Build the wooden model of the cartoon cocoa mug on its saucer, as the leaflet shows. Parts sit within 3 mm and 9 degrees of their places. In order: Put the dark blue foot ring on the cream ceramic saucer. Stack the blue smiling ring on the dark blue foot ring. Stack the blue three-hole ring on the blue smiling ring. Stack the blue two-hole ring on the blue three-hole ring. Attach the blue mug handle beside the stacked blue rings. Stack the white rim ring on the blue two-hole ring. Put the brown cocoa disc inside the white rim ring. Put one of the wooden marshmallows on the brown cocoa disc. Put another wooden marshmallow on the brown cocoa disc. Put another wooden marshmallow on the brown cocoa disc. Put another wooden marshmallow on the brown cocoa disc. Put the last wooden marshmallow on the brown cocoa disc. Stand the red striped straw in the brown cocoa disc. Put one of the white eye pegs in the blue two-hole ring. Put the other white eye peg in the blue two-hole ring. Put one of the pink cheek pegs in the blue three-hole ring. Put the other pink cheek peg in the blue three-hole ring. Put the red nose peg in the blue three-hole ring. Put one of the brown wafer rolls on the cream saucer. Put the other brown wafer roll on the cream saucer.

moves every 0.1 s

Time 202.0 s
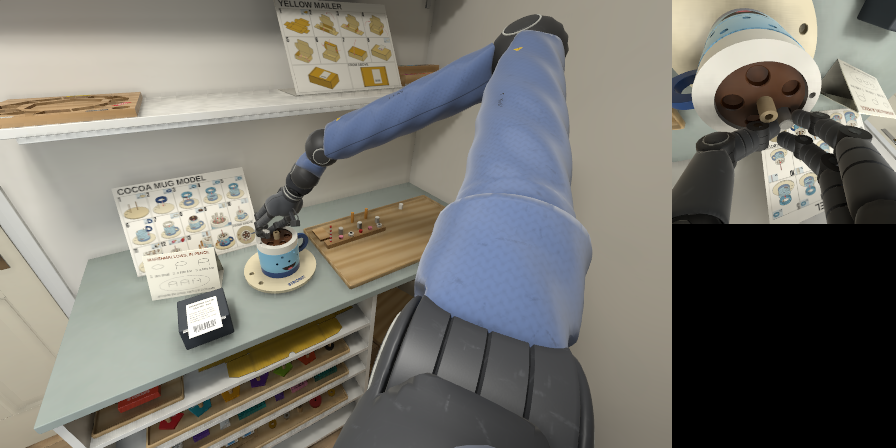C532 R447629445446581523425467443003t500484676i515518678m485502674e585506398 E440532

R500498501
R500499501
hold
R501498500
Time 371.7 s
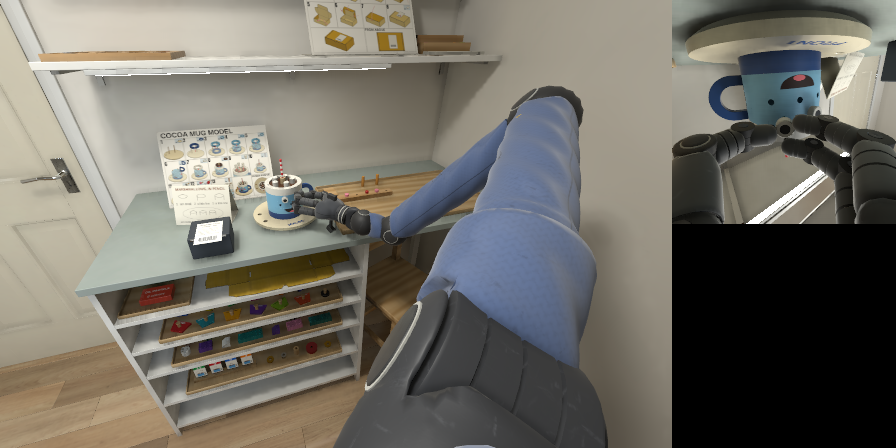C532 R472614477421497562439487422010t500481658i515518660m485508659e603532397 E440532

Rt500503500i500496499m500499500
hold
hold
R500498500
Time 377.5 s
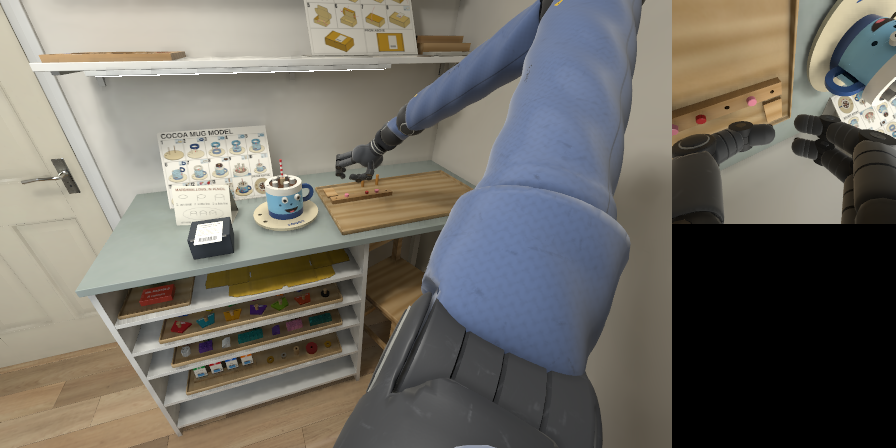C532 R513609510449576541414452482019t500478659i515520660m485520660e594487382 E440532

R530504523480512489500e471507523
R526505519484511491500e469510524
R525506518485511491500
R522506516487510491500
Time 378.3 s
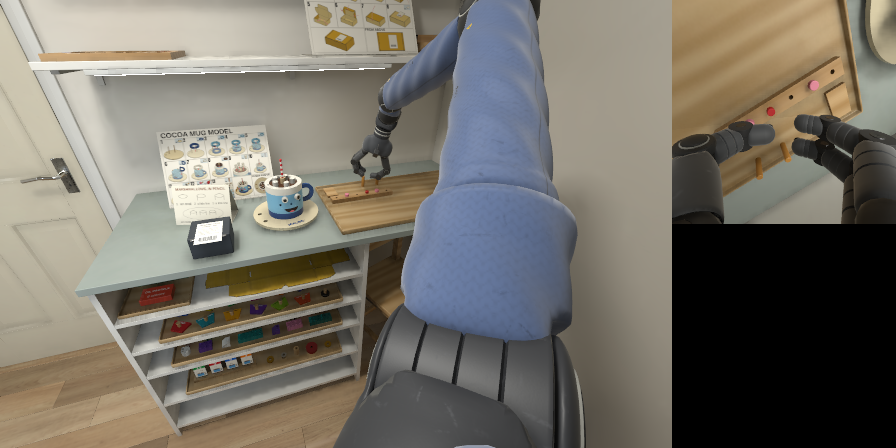C532 R532615525479596518406475523019t500478659i515520660m485520660e569492397 E440532

R516508512492508493500
R515510510493507494500
R514512509495506494500
R514513508495506494500
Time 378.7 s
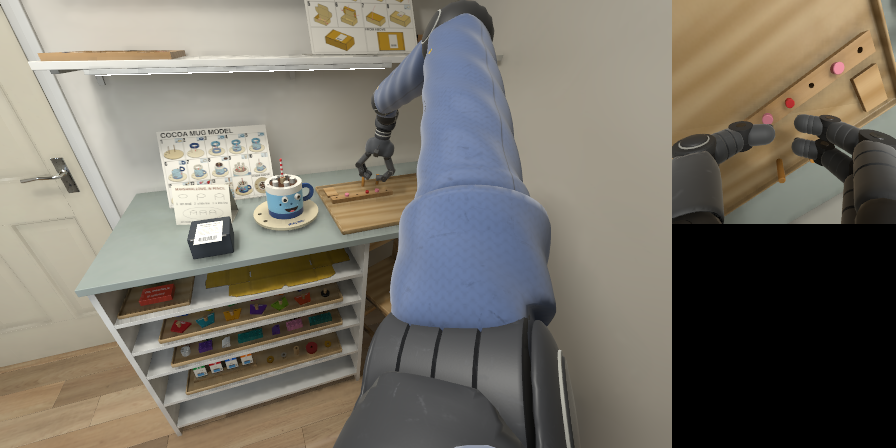C532 R539621530489599509407487535019t500478659i515520660m485520660e557500405 E440532

R513513508495506494500
R511515507496506495500
R507517505497504496500
R504513501
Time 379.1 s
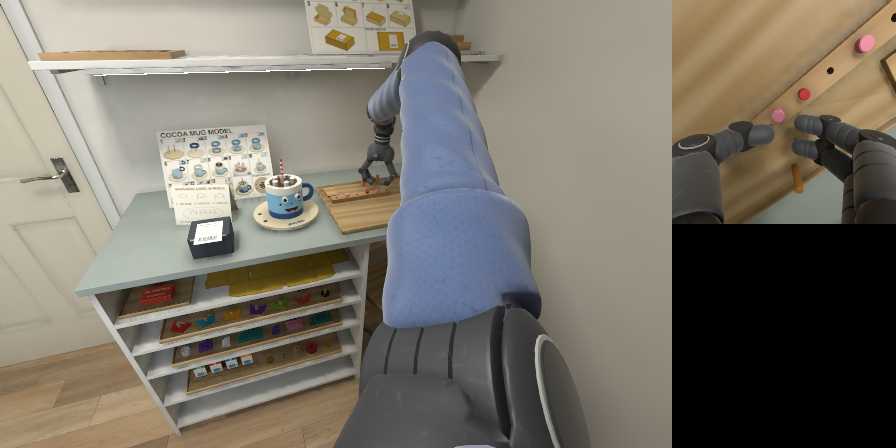C532 R543628533496600504409495541019t500478659i515520660m485520660e547510411 E440532

R502504499
R501498498
hold
hold
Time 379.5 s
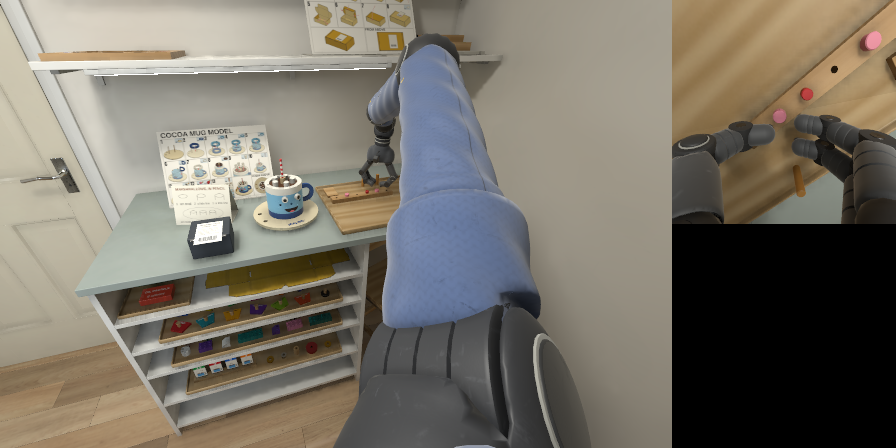C532 R543630534497600504409495541019t500478659i515520660m485520660e547511412 E440532

hold
R501505495500501499500
R503510492499501498500
R503512493
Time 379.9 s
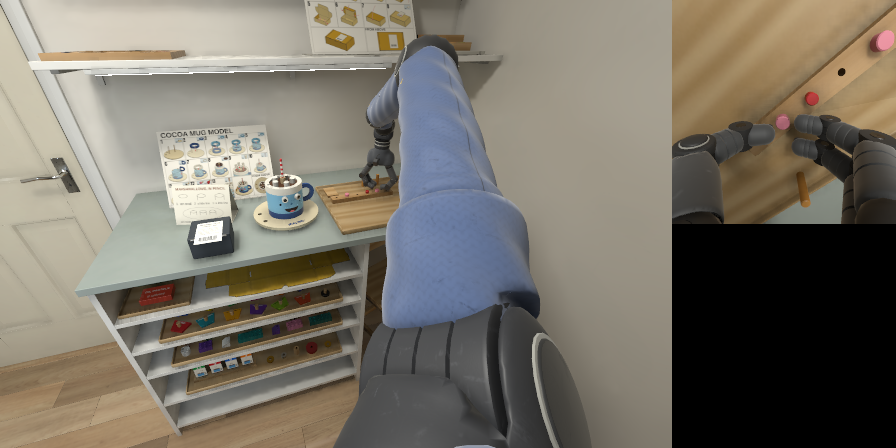C532 R544633532499600503409498542019t500478659i515520660m485520660e546512412 E440532

R501511496500500499500
R500506497
hold
R500500498
hold
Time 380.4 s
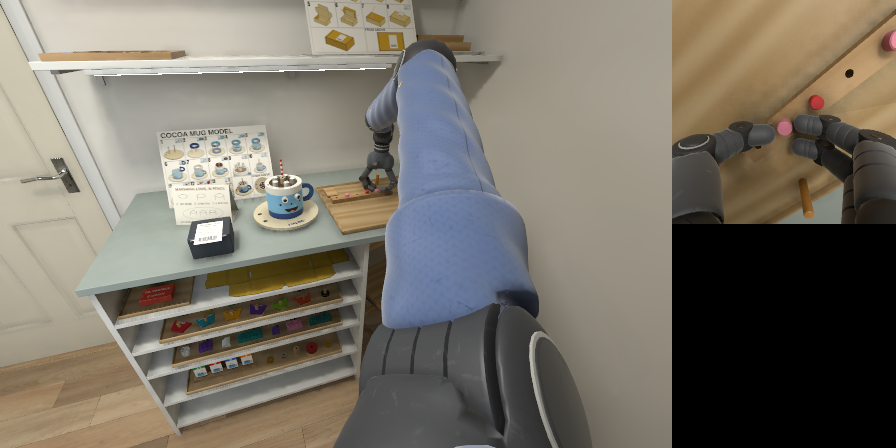C532 R544635532499600503409498542019t500479658i515520660m485520660e546513413 E440532

Rt500503500i500496500m500496500
Rt500504500i500495500m500495500
Rm500495500
Rt500503501i500496501m500495500
Rt500498501i500501501m500495500
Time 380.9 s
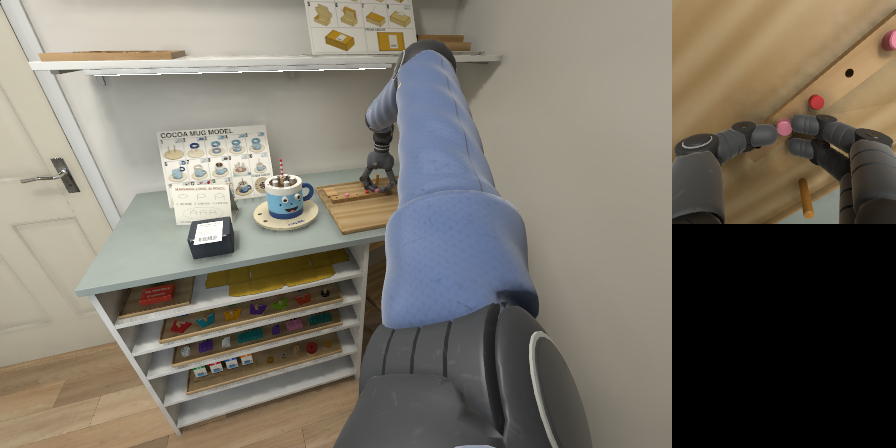C532 R544635532499600503409498542012t500482658i515517660m485515660e546514413 E440532

Ri500501500m500495500
Rm500495500
Rm500495500
Rt500501500i500499500m500500499
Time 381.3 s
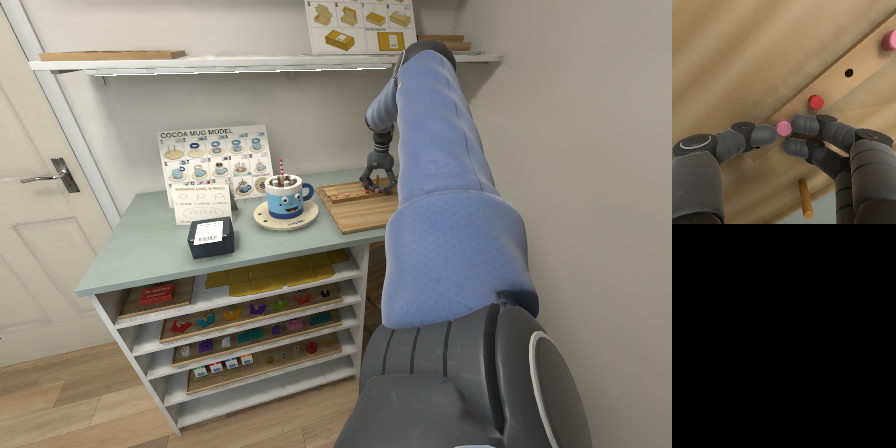C532 R544636532499600503409498542009t500481658i515517659m485509660e546514413 E440532

Rt500503500i500497500m500500499
hold
hold
Rt500502499i500497499m500499499
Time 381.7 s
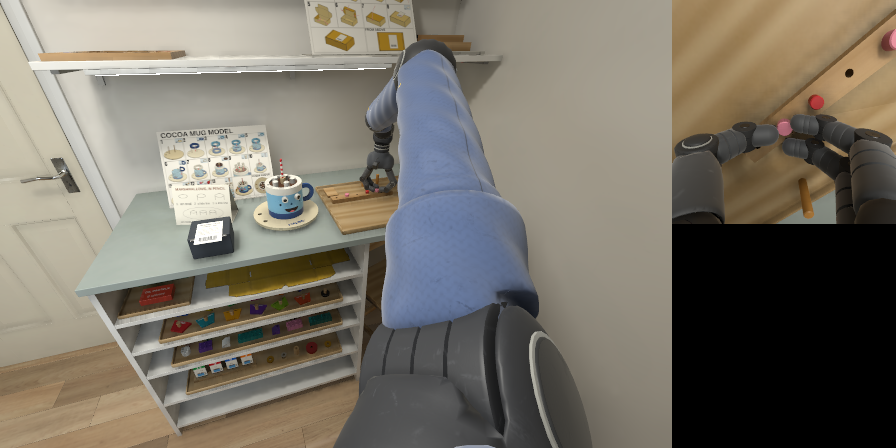C532 R544635532499600503409498542008t500482658i515516660m485509659e546514413 E440532

hold
hold
R500495498
R500491497
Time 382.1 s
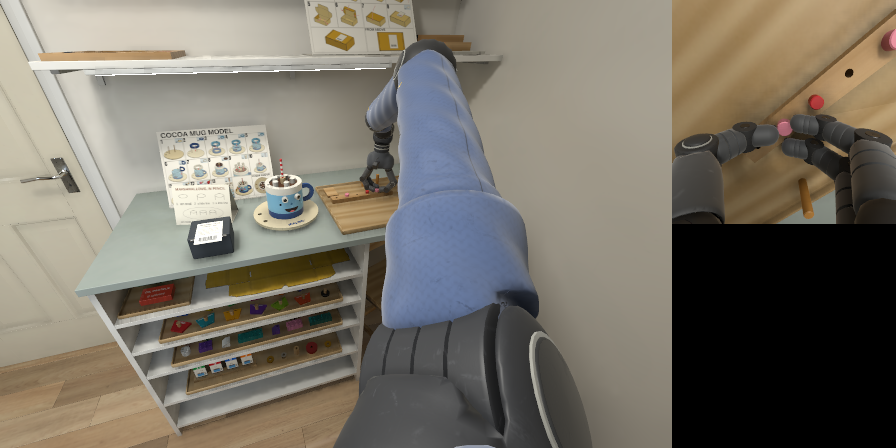C532 R544635532499600503409498542007t500483658i515516660m485508658e546513412 E440532

R500488497
R500486498
R500484498
R500483498
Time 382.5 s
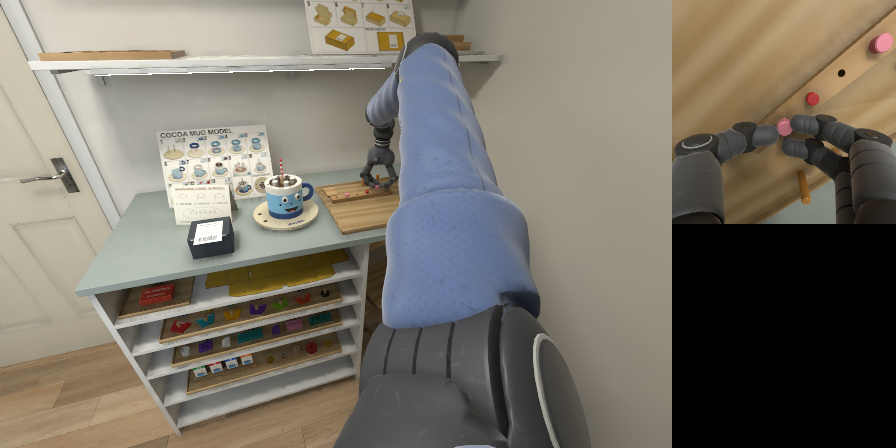C532 R544630532499600503409498542007t500483658i515516660m485508658e546510411 E440532

R500488498
hold
hold
hold
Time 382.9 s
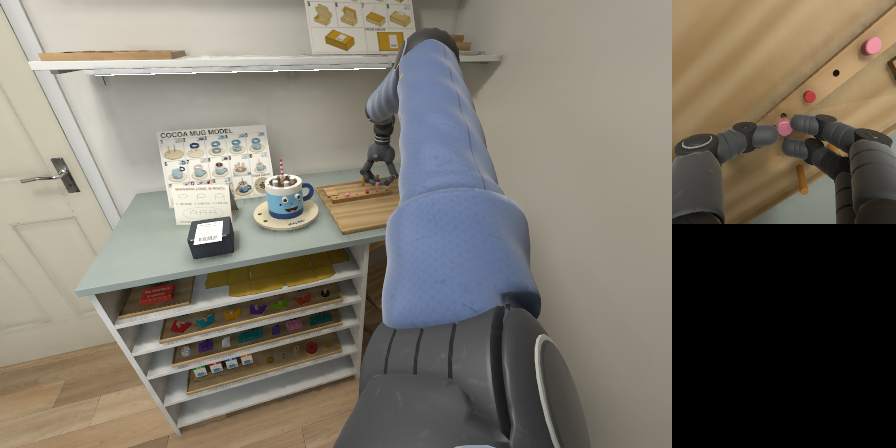C532 R544628532499600503409498542007t500483658i515516660m485508658e546509411 E440532

hold
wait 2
R500497497
hold
hold
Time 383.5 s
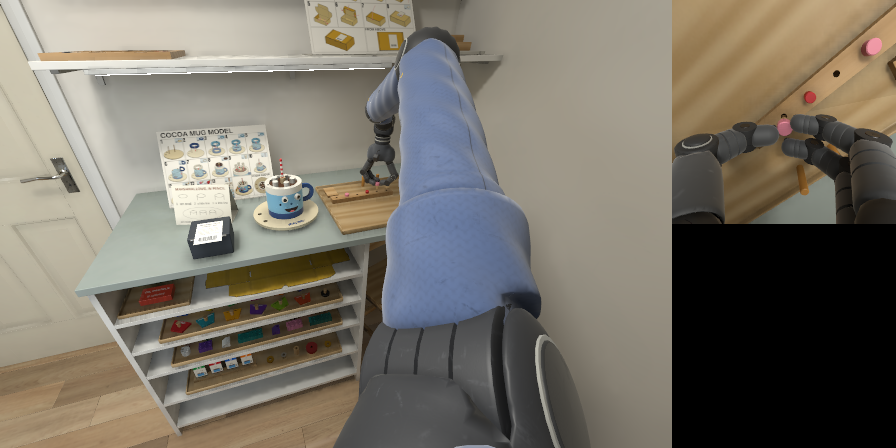C532 R544628532499600503409498542007t500483658i515516660m485508658e546509411 E440532

hold
R499488497500501501500
R497477494500503502500
R492463486499510505500
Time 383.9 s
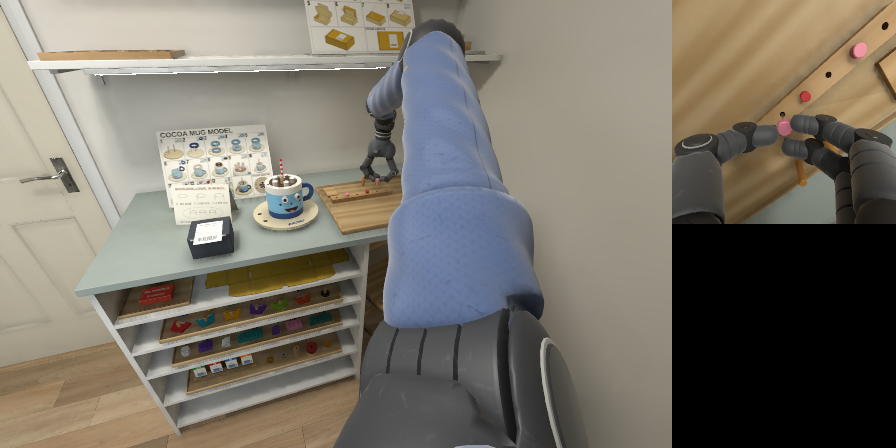C532 R543623531498600503410497544007t500483658i515516660m485508658e547506409 E440532

R487457478496517508500
R483461474494521509500e515486490
R481470473493522510500
R481475472492523510500
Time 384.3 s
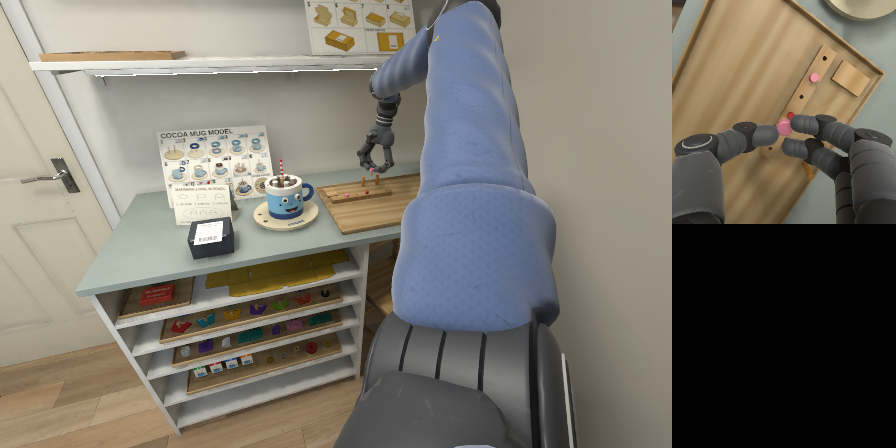C532 R537608521485599499428490569007t500483658i515516660m485508658e557496403 E440532

R481480472491522510500
R481483472490522510500
R481486472489522510500
R482488473489521509500
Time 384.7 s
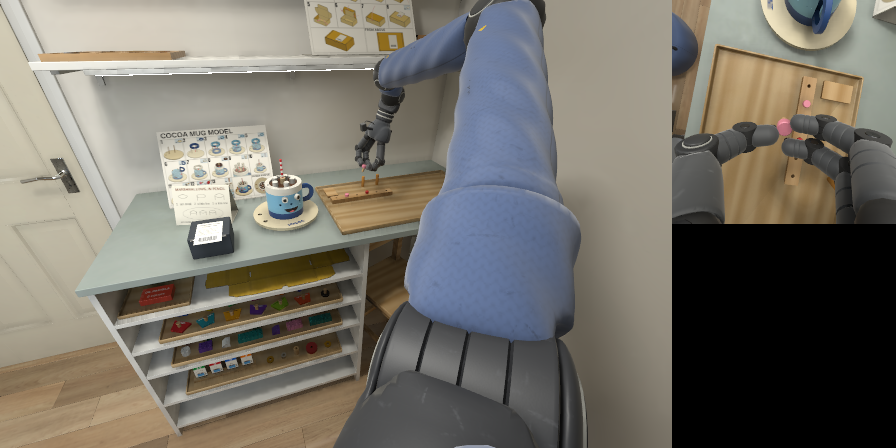C532 R528601510471595494456492590007t500483658i515516660m485508658e572495398 E440532

R483490473489519508500
R483492474488518508500e523515498
R484494477488517507500
R486496478489516506500
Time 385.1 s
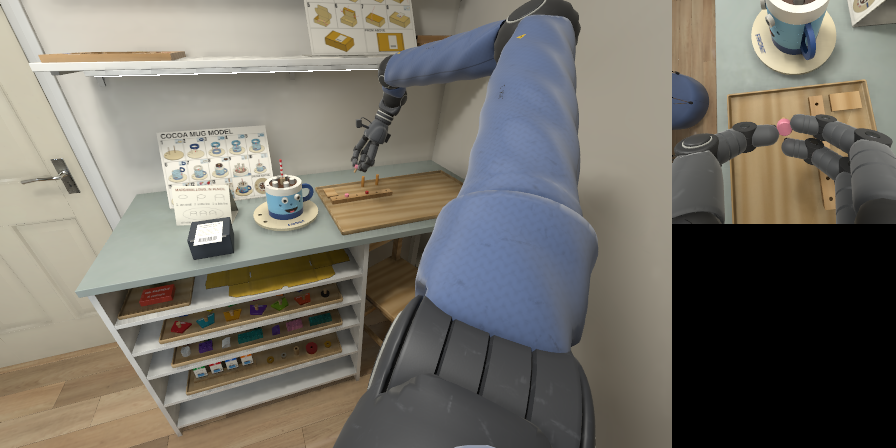C532 R521598500458590489483504599007t500483658i515516660m485508658e585500395 E440532

R487497479489514506500
R488497481490512506500
R489498483491511505500
R492499487494508503500
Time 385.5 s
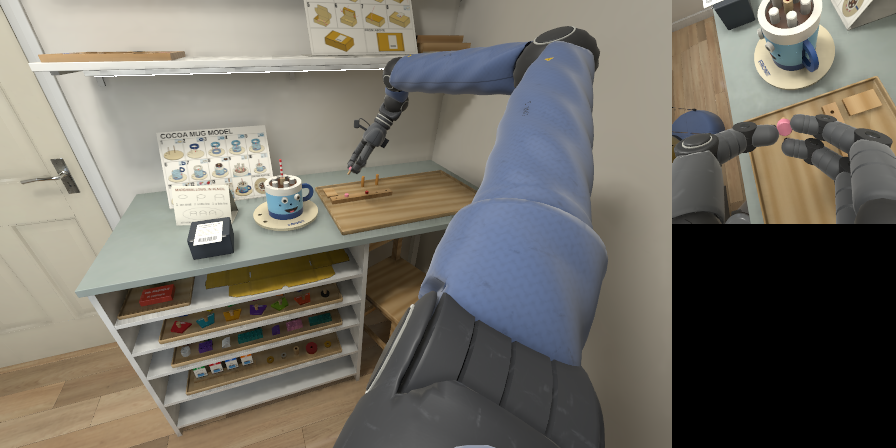C532 R515597492448584486504518598007t500483658i515516660m485508658e596510394 E440532

R497499493497503501500
R499498497
hold
hold
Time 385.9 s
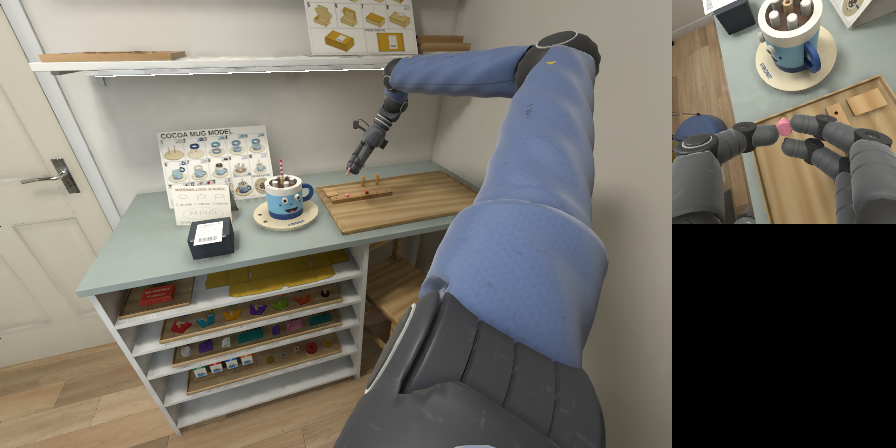C532 R515597491448584486505520598007t500483658i515516660m485508658e598512394 E440532

hold
R501498498
R502498498
hold
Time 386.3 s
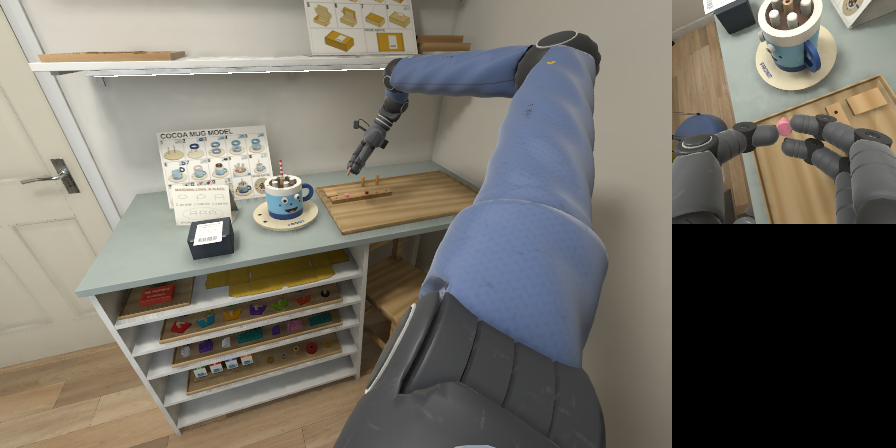C532 R515597491448584486505520598007t500483658i515516660m485508658e598512394 E440532

hold
hold
Rt500502500i500496498 B501502498
B506508494
R500498498 B512517488
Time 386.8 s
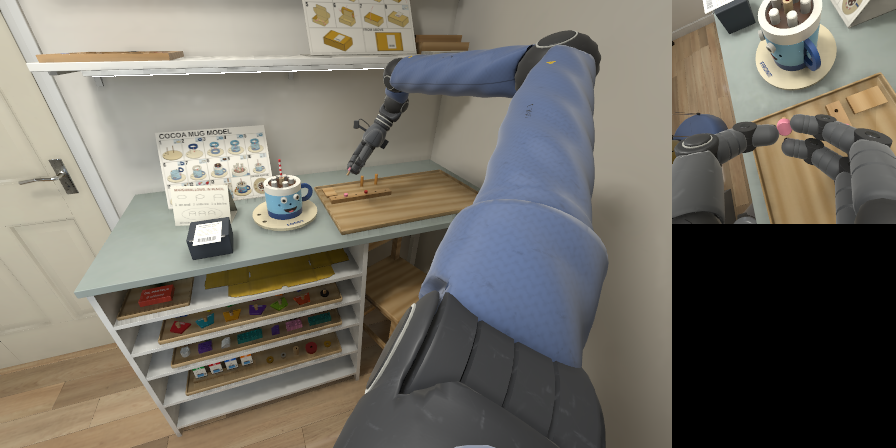C532 R515598491448584485505520598007t500483658i515516660m485508658e597511393 E440532

B518527482
B523535477
B528541472
B532547468
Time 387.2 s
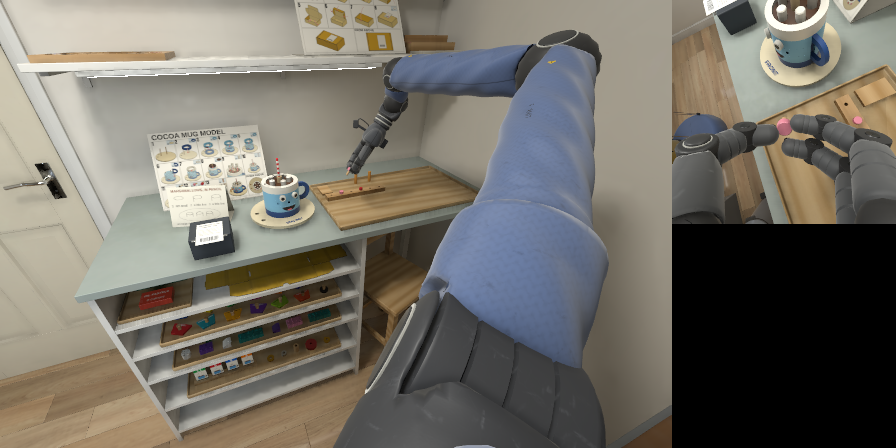C532 R515597491448584486505520598007t500483658i515516660m485508658e597511393 E440532

B535551466
B537553464
B538554463
B538554463
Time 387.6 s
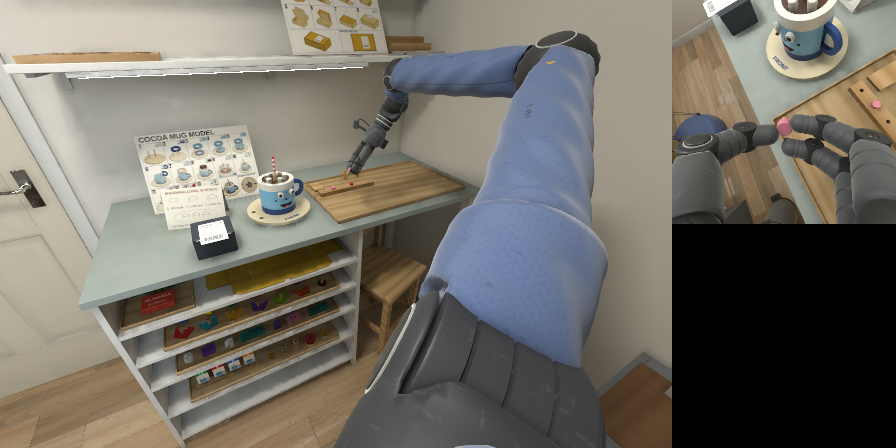C532 R515597491448584486505520598007t500483658i515516660m485508658e597512394 E440532

B536552465
B533547468
B529542471
B524535476
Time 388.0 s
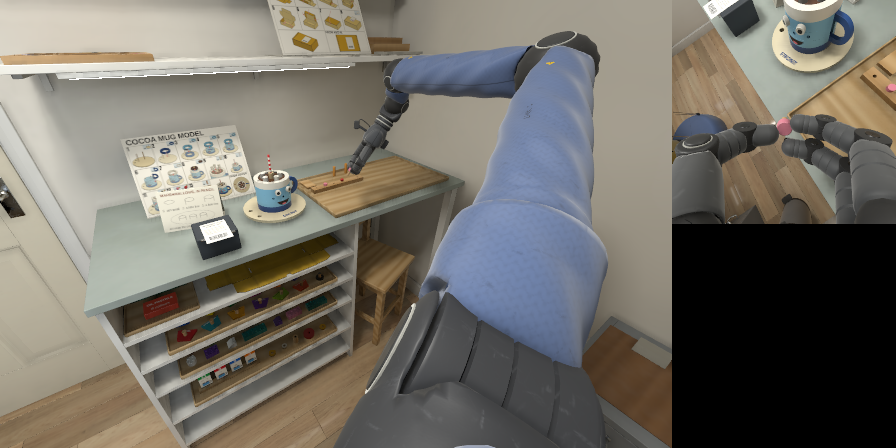C532 R516597492448584486505520598007t500483658i515516660m485508658e598512394 E440532

B519528482
B513519488
B506509494
hold
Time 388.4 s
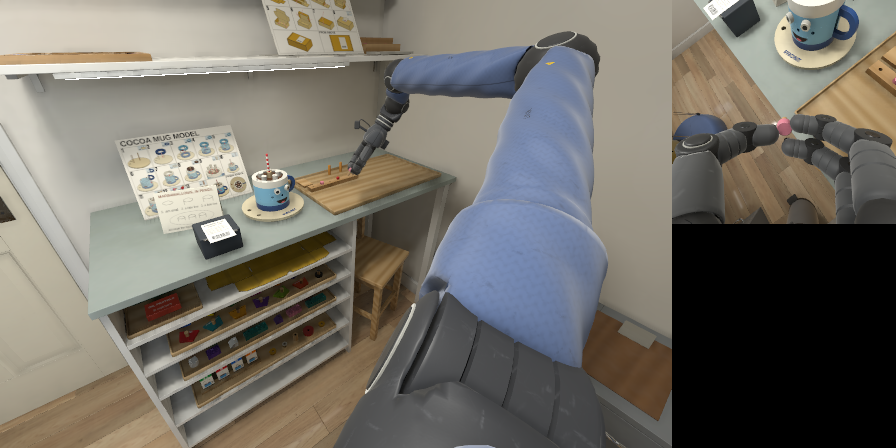C532 R516597492448584486505520598007t500483658i515516660m485508658e599512394 E440532

hold
hold
R498496496500500500500
hold
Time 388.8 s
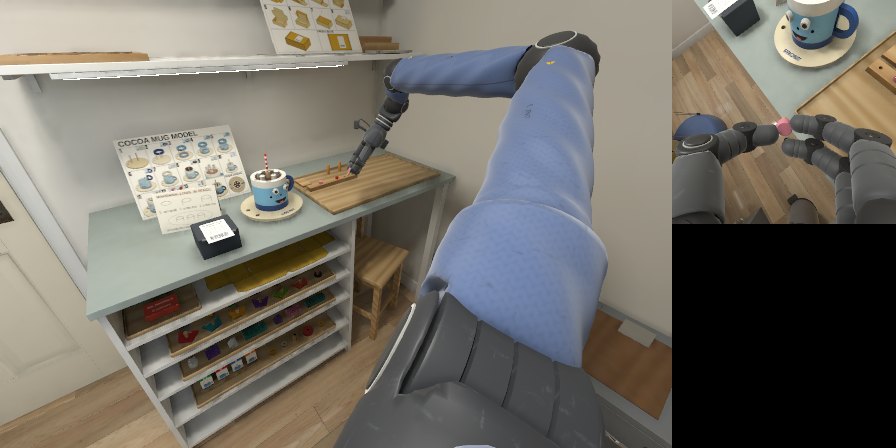C532 R515598491448584485505520598007t500483658i515516660m485508658e597512393 E440532

hold
hold
R498498498505496501500
R494498497510491502500
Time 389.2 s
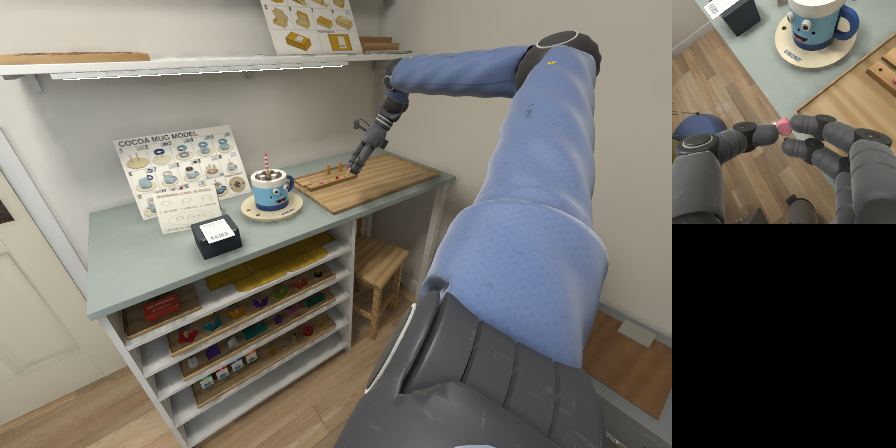C532 R515597491448584486504519598007t500483658i515516660m485508658e599512393 E440532

R490497495517486503500
R487498495522481504500
R486498495526478503500
R484498495529476502500
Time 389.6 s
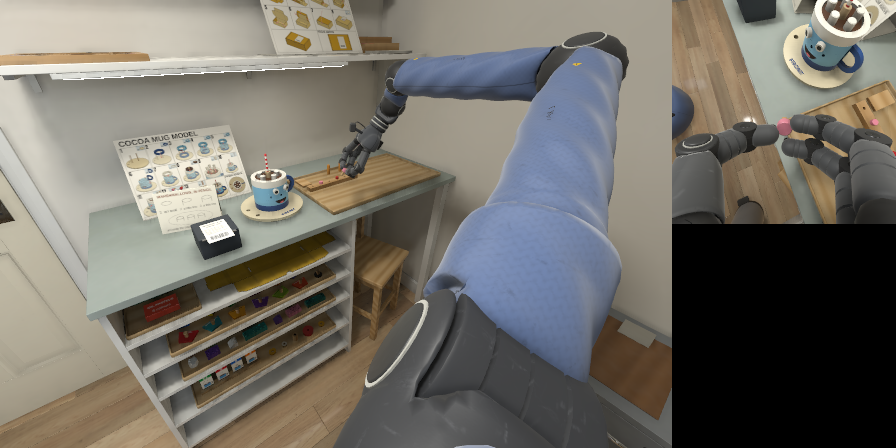C532 R509597490446584498476487596007t500483658i515516660m485508658e606512388 E440532

R483498494530476501500
R483499495531476500500e512492486
R483499495531476498500e508490488
R483500495531476496500e506491490
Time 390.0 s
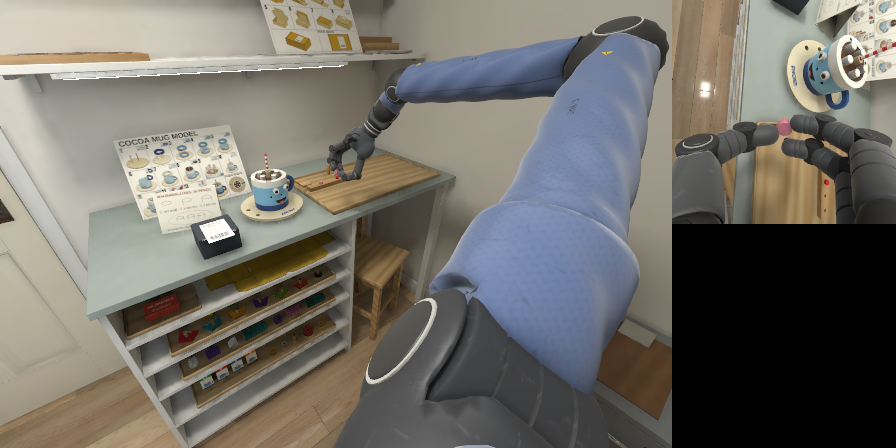C532 R502597489444581514445450566007t500483658i515516660m485508658e611507382 E440532

R483500495531476495500e504491492
R483500495531477494500e502490493
R484500495531478492500
R484501494531478490500
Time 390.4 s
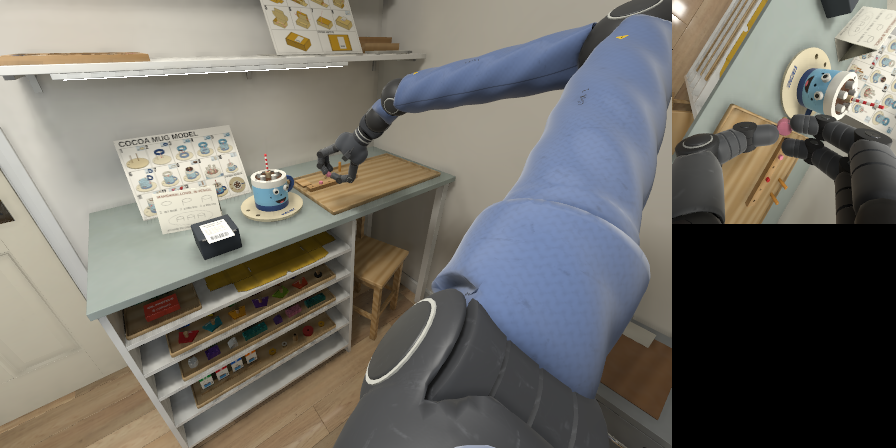C532 R495598487443577528426437523007t500483658i515516660m485508658e612501378 E440532

R484502494531478489500
R483502495531479488500
R483502495531480486500
R483502495530481485500e487490504
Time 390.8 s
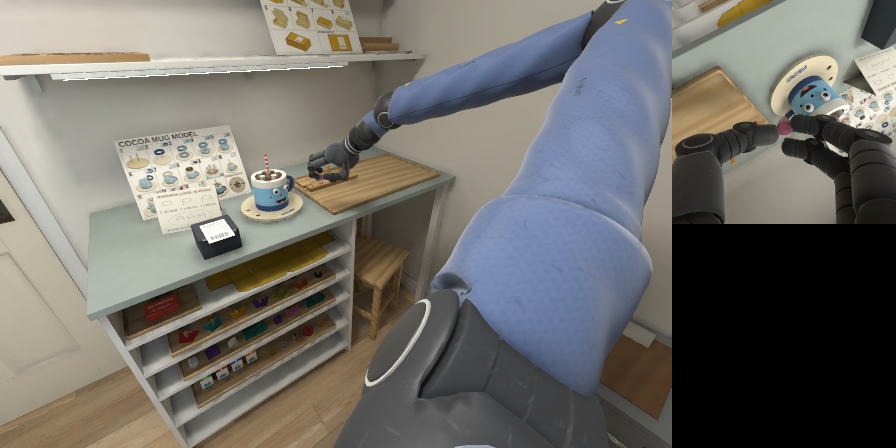C532 R488600486443570544418452470007t500483658i515516660m485508658e609496377 E440532

R483502494530482483500
R483503494530482482500
R483503495530483481500
R483503495529485480500
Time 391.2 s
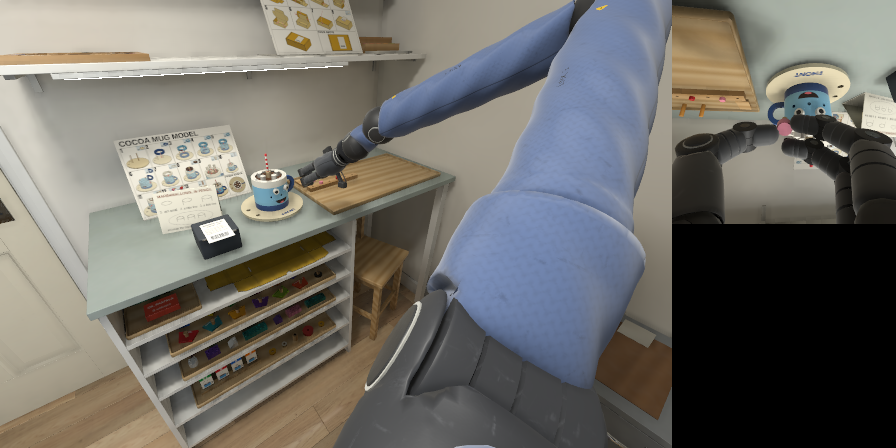C532 R479601485446560559426500433007t500483658i515516660m485508658e603492379 E440532

R483504494529486478500e480498514
R483504495528486477500e478500516
R482503495527487476500e478503517
R482504494527488475500e477506519
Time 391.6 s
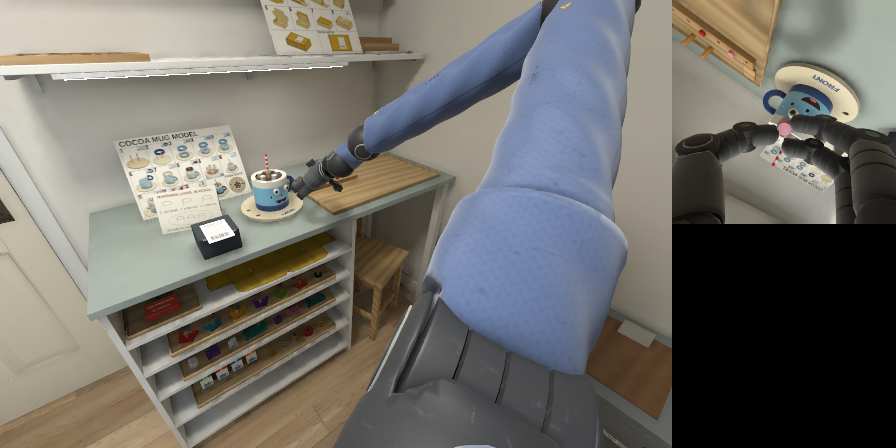C532 R472604483451549572451552430007t500483658i515516660m485508658e593490385 E440532

R483505494527490475500e475508520
R484505495526491474500e474510521
R484506495524492473500e472510521
R484505496523493474500e470510520
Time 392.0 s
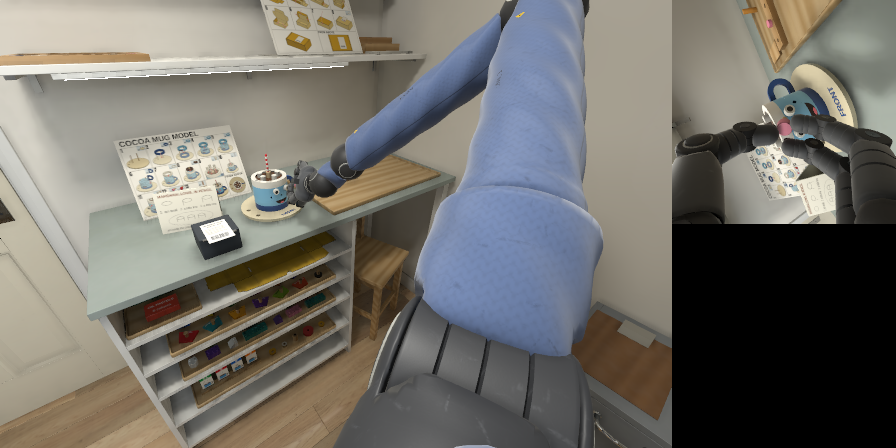C532 R464607482457537582488588454007t500483658i515516660m485508658e581492393 E440532

R485505496521494476500e478518520
R487504496518496478500t500503499i500496500e480518518
R489504496517497479500e471510517
R489505495516498480500e462503515
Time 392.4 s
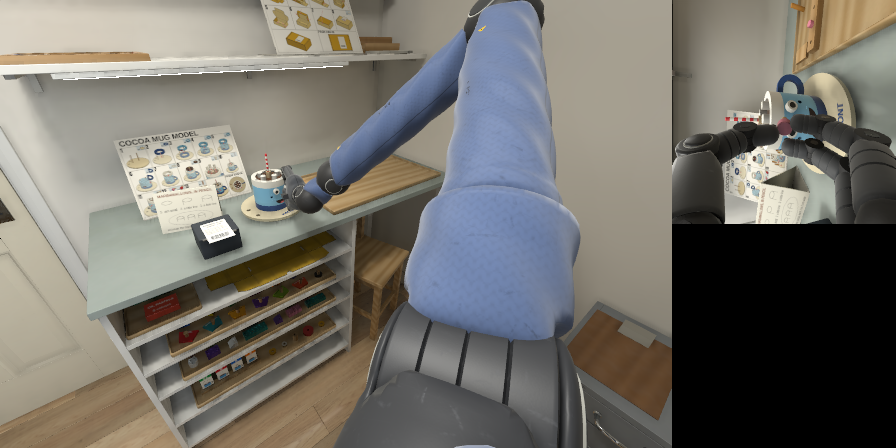C532 R459609481461527588522596481006t500483658i515516661m485508658e570496399 E440532

R488505496515498480500e454498513
R488505497514499480500i500495498m500498501e447495511
R488506497515499479500e442495510
R487507496515500477500e445503511
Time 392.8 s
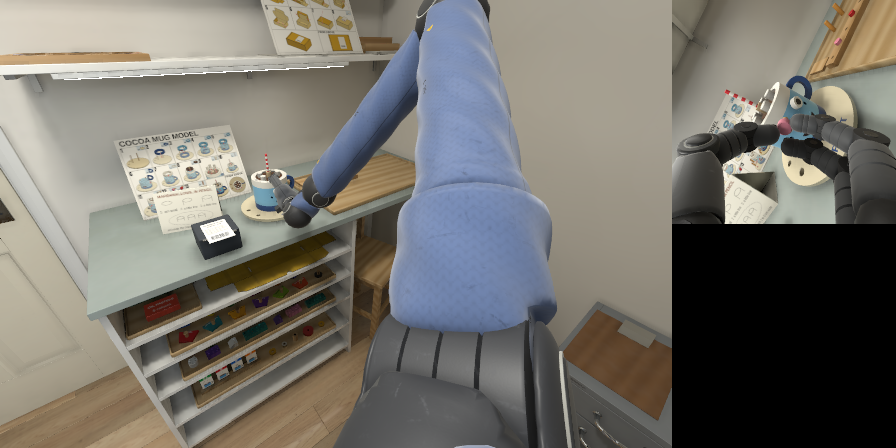C532 R454612480466517593551586503005t500483658i515516661m485507659e549493403 E440532

R487509496515501476500e457514513
R487512496516502475500e463524516
R488517496515502475500
R490518497511502481500
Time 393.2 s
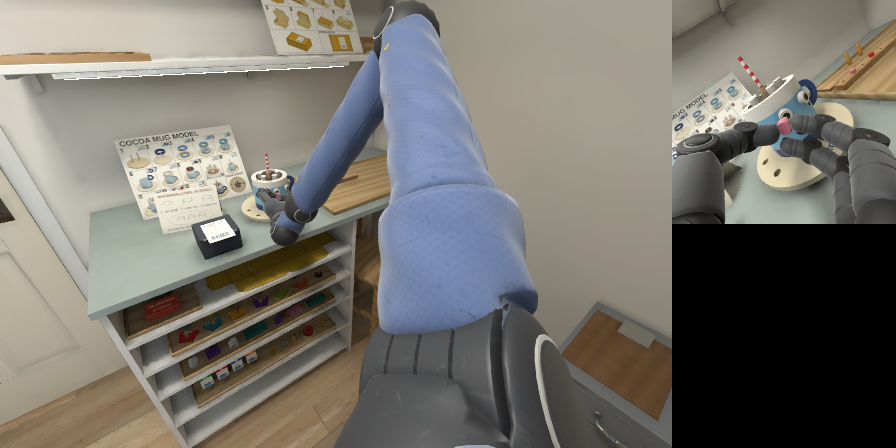C532 R448619479472507596579558519005t500483658i515516661m485506659e532501409 E440532

R494516497507502489500
R499509498503501495500
hold
hold
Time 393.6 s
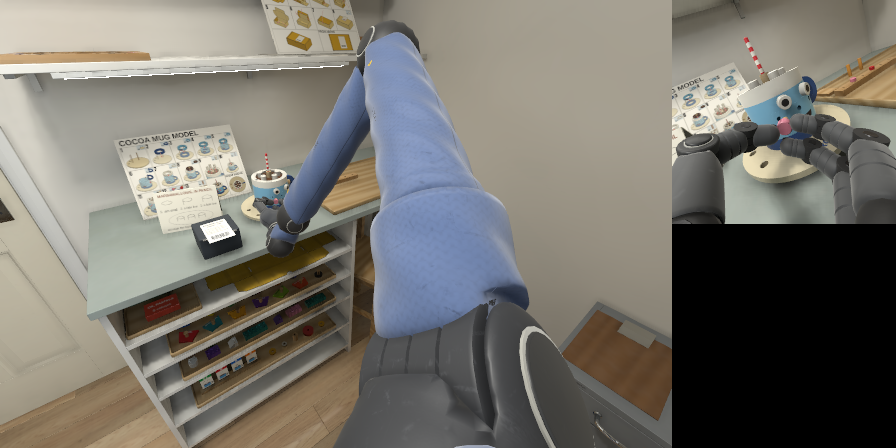C532 R447624478474503597585548521005t500483658i515516661m485506659e528506411 E440532

R500498498
hold
hold
R499499499
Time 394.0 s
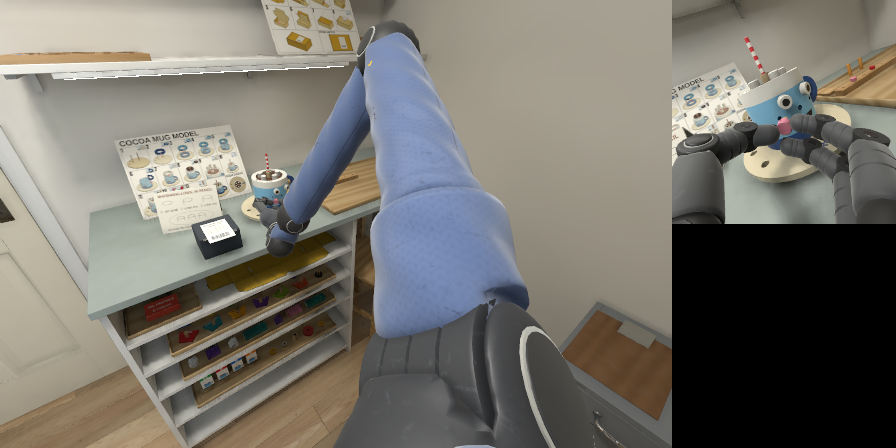C532 R447624478474504597585548521005t500483658i515516661m485506659e528507411 E440532

R498498500i500495496
hold
hold
hold
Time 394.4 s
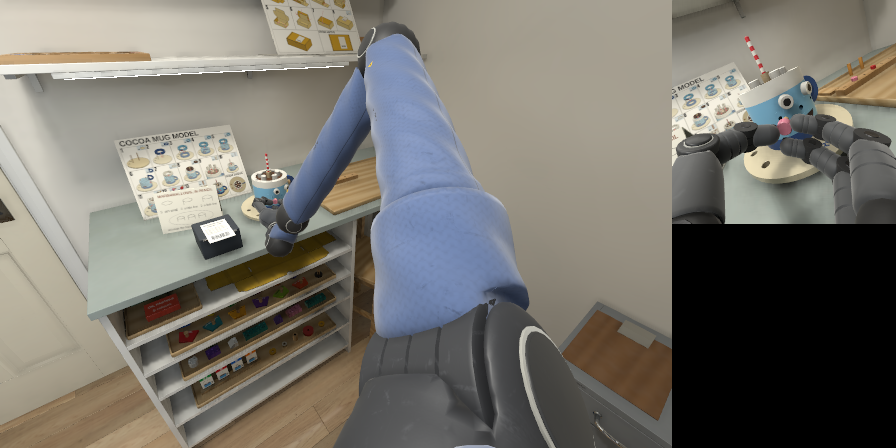C532 R446624479474504597585549521005t500483658i515516661m485506659e528507411 E440532

R497501502501497500500
R494503505501494500500
R491502507501493500500e436483486
R494500509501495500500e457495491
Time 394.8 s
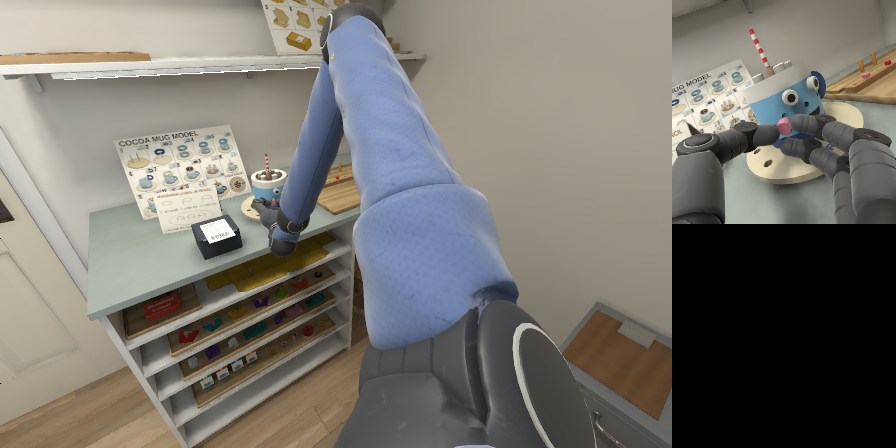C532 R444625481467502594583548528005t500483658i515516661m485506659e508500406 E440532

R498500509e477501496
R500499505500499500500e490503499
Re499504502
hold
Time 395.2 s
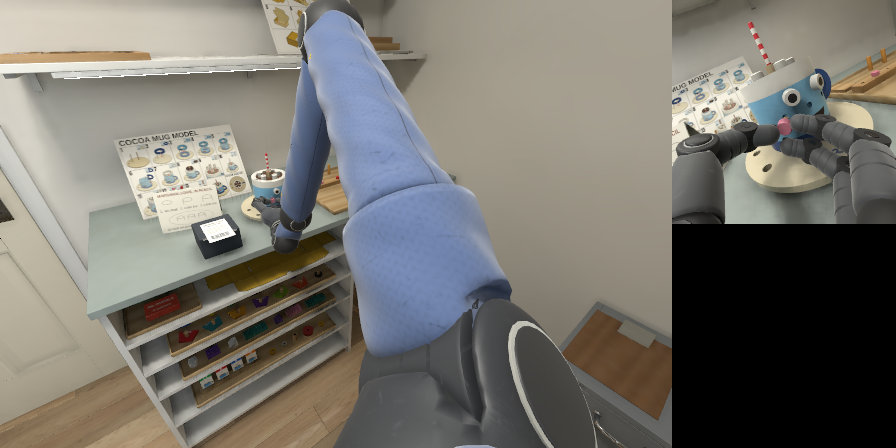C532 R443626484465502594582548530005t500483658i515516661m485506659e501499404 E440532

hold
hold
hold
R500497498
hold
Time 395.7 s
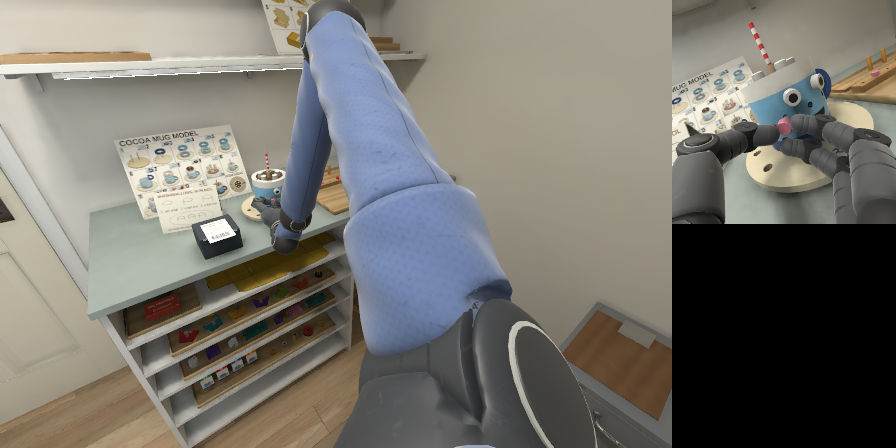C532 R443626484465502594582548530005t500483658i515516661m485506659e502499405 E440532

hold
hold
R500498499
R500498501500499501500
R499497503
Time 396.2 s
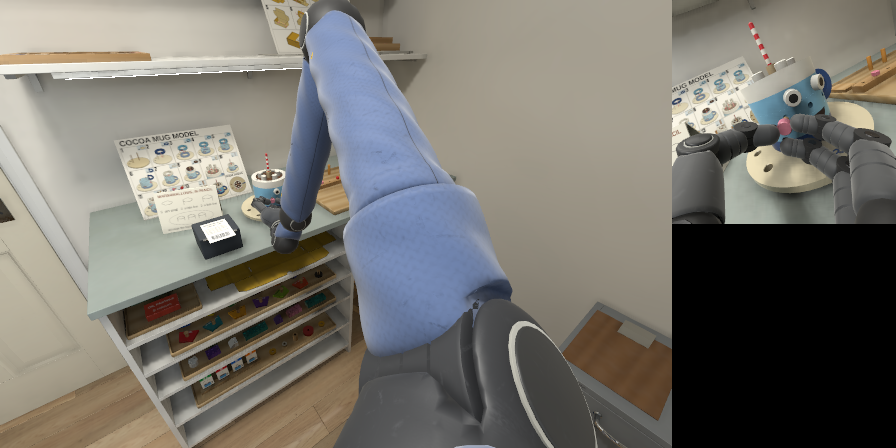C532 R442626484465502594582549530005t500483658i515516661m485506659e500498404 E440532

R498497503501499500500
R500499503
R500499503
R500498503
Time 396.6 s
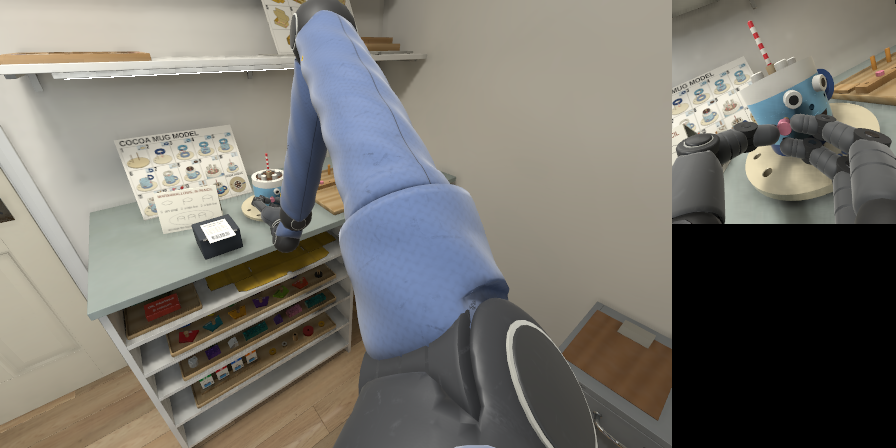C532 R442626486464501593582549531005t500484658i515516660m485506659e497499404 E440532

hold
hold
R500498499
hold
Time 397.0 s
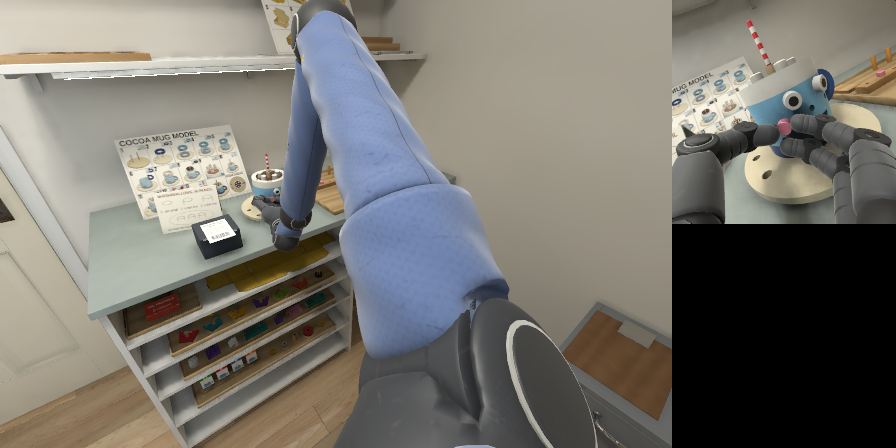C532 R442626487464501593582549531005t500484658i515516660m485506659e498499404 E440532

hold
hold
R500498501
R499498502
R499498503
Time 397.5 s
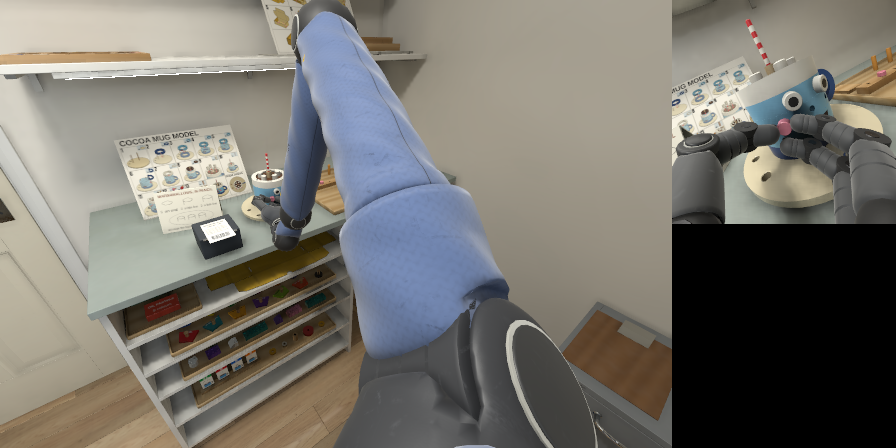C532 R441626488464501593582549531005t500484658i515516660m485506659e498499404 E440532

R500498502
R500498502
R500498501
R500498500
